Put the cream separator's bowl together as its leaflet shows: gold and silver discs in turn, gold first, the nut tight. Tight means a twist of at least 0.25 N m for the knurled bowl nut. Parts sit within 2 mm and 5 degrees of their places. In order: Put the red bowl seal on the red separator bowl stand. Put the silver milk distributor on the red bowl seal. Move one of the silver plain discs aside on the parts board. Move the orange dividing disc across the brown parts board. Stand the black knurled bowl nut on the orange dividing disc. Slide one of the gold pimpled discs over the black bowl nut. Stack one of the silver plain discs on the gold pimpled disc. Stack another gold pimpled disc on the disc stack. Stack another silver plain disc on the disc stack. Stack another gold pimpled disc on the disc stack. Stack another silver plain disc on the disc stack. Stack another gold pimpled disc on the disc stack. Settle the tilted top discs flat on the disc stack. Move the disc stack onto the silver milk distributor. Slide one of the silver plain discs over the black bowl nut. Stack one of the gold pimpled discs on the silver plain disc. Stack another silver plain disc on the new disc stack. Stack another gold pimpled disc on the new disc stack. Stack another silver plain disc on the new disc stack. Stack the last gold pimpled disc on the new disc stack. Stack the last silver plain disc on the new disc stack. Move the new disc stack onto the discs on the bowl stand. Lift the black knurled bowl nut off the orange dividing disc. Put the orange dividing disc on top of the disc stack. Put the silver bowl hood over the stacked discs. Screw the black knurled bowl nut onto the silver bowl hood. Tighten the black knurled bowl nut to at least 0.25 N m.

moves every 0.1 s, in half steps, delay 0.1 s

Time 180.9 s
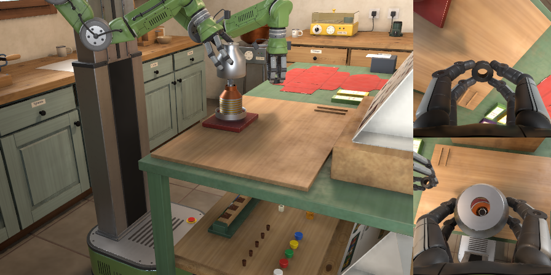C522 R514564573554582481467500405084t519449647i518549647m482548647r482449647e409539569 L558589610500600500497500600025t519521646i518480646m482481646r482519646e492546644

hold
R496520500
R496548500501500502500
R496582500
R497602499
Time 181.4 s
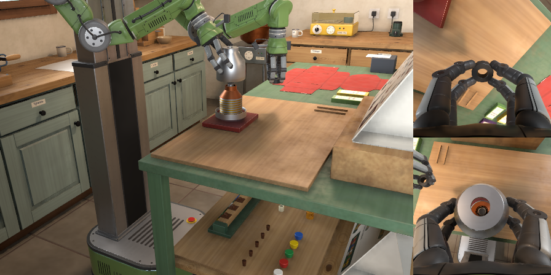C522 R513568573554582482467500405084t519449647i518549647m482548647r482449647e408540568 L558589610500600500497500600025t519521646i518480646m482481646r482519646e492546644

R496598500
R497576502
R497552502
R496536500
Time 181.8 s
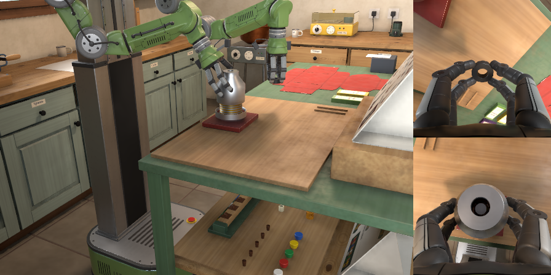C522 R513587573553583482467500406084t519449647i518549647m482548647r482449647e405545568 L558589610500600500497500600025t519521646i518480646m482481646r482519646e492546644

R498528501
R498524501
R498514501
hold
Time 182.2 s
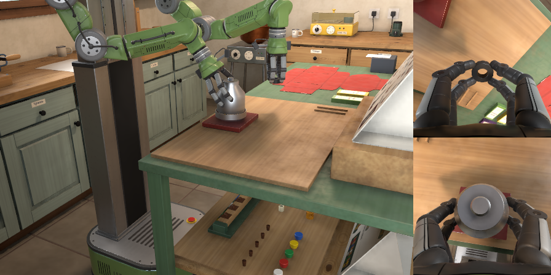C522 R513594573553583482467500405084t519449647i518549647m482548647r482449647e405546568 L558589610500600500497500600025t519521646i518480646m482481646r482519646e492546644

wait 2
Rt500509500i500484499m500484499r500518499
Rt500499500i500500501m500500501r500500501
Ri500501500m500501500r500499500
R498500501t500499500i500501500m500501500r500499500
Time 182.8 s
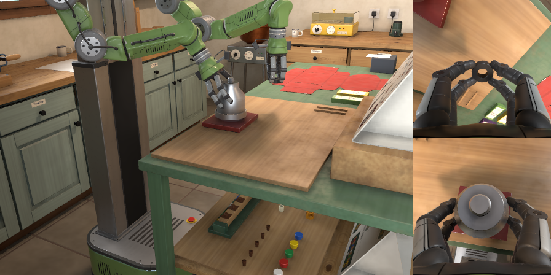C522 R513595573553583482467500405087t519448647i518550647m482550647r482448647e405547568 L558589610500600500497500600025t519521646i518480646m482481646r482519646e492546644

Rt500498500i500501500m500501500r500499500 Li499506498m499503499r499496498
Rt500497500i500502500m500502500r500498500
R497498499t500492500i500509500m500510500r500492500
R496494500t500491500i500511500m500512500r500490500 Li499506498m499502499r499496499
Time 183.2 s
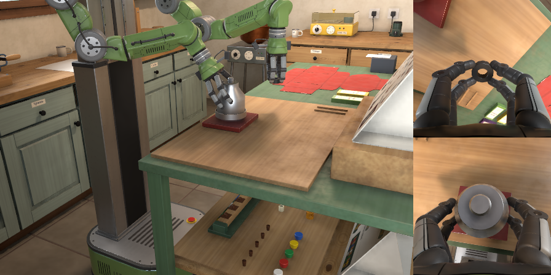C522 R513595573554582482467500405091t519445647i518552647m482552647r482446647e405547568 L558589610500600500497500600025t519521646i518480646m482482646r482519645e492546644

R480476505r500492500
R470458512t500497499
R501438506
R552426496
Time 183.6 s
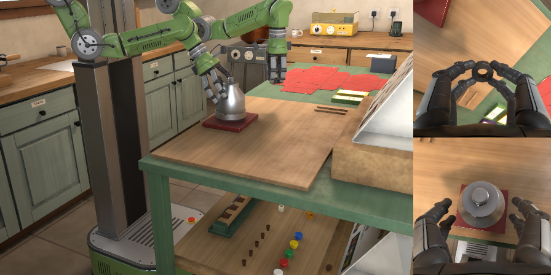C522 R510589574554582482468500405109t519437647i518562647m482563647r482437647e402545567 L558589610500600500497500600025t519521646i518480646m482481645r482519645e492546644

R597430482
R618442469 L499498498500498500500
R614450445 L482492486500490500500
R595454418 L459484469500478500500
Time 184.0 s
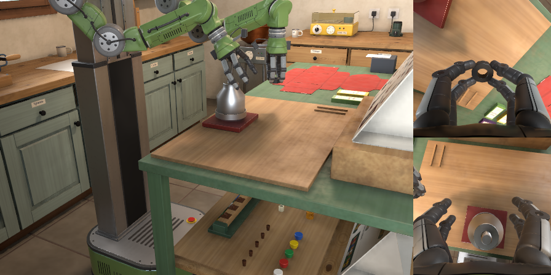C522 R530577569553583482468500405110t519437646i518562647m482563647r482437647e419544571 L557588610500600500496500600025t519521646i518480646m482481645r482519645e492546644

R551466388 L430472445500462500500
R507480368 L411460426500448500500t500496499i499506498m499503500r499496499
R471496363 L399456417500442500500t500495499i499507498m499504500r499495499
R455504370 L398456415500440500500i499508497m499505499r499494498
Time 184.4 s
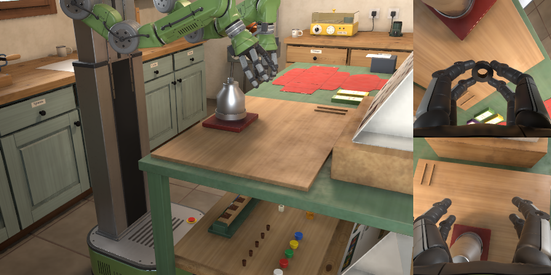C522 R539571546553583482468501405110t519437646i518562647m482563647r482437647e432542569 L543582598500600500467500595025t519521646i518480646m482481646r482519645e486546643

R455508398 L402458418500440500500t500494498i499509497m499506498r499493498
R468506430 L408462423499444503500i499509497m499505498r499493498
R483502466 L424470439499456503500i499509497m499505498r499493498
R493500488 L446478458498468501500i499509497m499505499r499494498
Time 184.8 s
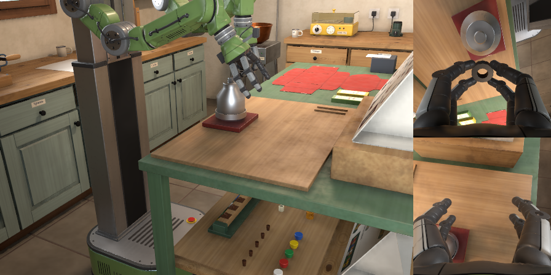C522 R531572527554582482468501405110t519437646i518563647m482563647r482437647e429542567 L523574582501600501433500574024t519521646i518480646m482482646r482519645e480541640

L472486477498482501500
hold
hold
hold
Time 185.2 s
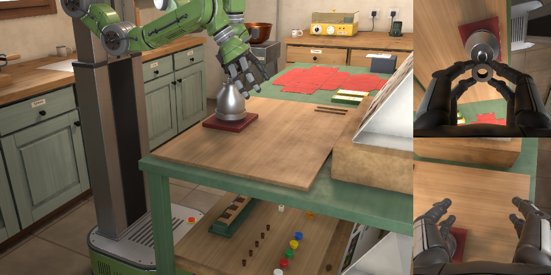C522 R530572526554582482468500405110t519437646i518563647m482563647r482437647e429542567 L518572578500600500425500566024t519521646i518480646m482482646r482519645e479537638

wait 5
R499500503 L499500503
hold
hold
hold
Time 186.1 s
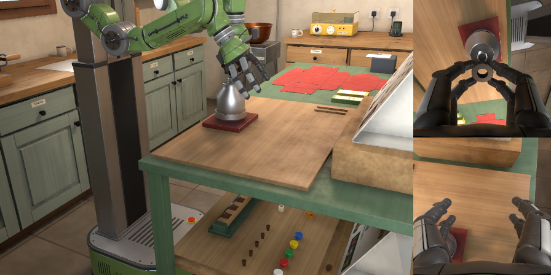C522 R530573526554583482467500405110t519437646i518563647m482563647r482437647e429543567 L519572578500600500425500566024t519521646i518480646m482482646r482519645e479538638

R496486493 L486498490500474500500t500492498i499513496m499509497r499490497
R488474481 L476498477500448500500i499514495m499510496r499489496
R476474458 L478500476500434500500t500491497i499514495m499510496r499489496
R467484443 L486504485500436500500i499514495r499489496
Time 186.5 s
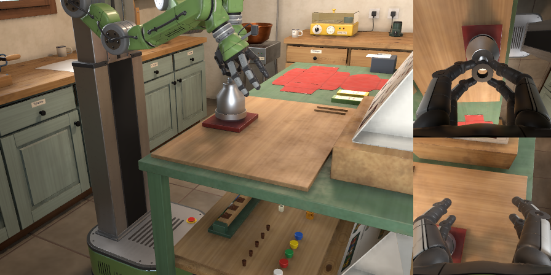C522 R529569524554582482468500405110t519437646i518563647m482563647r482437647e429542566 L516572575500600500412500547024t519520646i518481646m482483646r482518645e479537637

R469488446 L493510493500446500500
R476490461 L496516500500460500500
R487496480 L499520503497480499500
R494498494 L499518503497502499500t499493498i499512496m499506498r499492498
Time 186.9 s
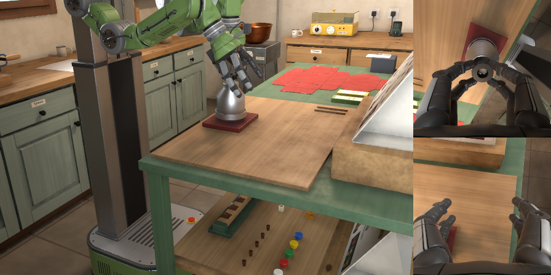C522 R523567513554582482468501405110t519437646i518563647m482563647r482437647e429541565 L515575573500600501401500514024t519520646i518481646m482483645r482518645e479539635

L499512503500550500500t499495498i500509497m500504499r500494498
L499504503500596500500t499494498i500510497m500505499
L499504503500622500500t499493498i500512496m500507498r500492497
L499504503500628500500t500492497i500513495m500509497r500490497
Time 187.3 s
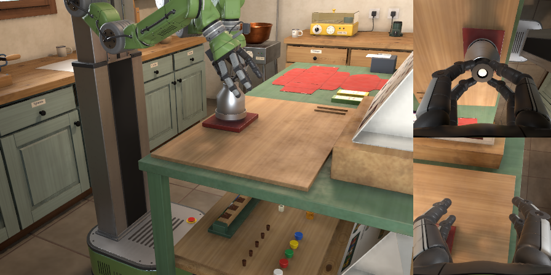C522 R523567513554582482467500405110t519437646i518563647m482563647r482437647e429541564 L515577573500600500416500554024t519520646i518480645m482483646r482518645e479541636

L498504504500628500500t500491497i500514495
L498504504500628500500
L498504504500628500500
L498504504502630499500
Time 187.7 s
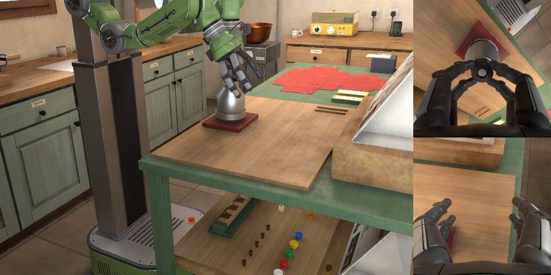C522 R523568513554582482467500405110t519437646i518563647m482563647r482437647e429541564 L515577573500600499489501599023t519520646i518480645m482483646r482517645e478537637

L499504506502630499500
L499504506500628500500
L499504506500628500500
L500504507500628500500
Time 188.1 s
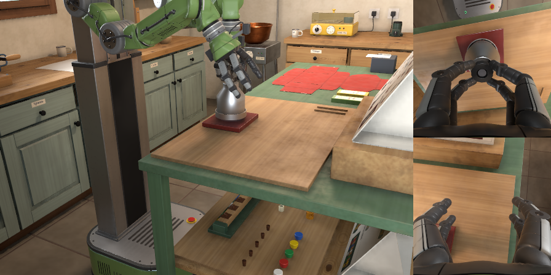C522 R523568513554582482467500405110t519437646i518563647m482563647r482437647e429541564 L515577572500600500571501570023t519519645i518480645m482483646r482517645e478533638

L500504507500628500500
L500504507500628500500e498490504
L500504507501628497500e498498501
L500504507501628497500t499493498m500510496e498502501
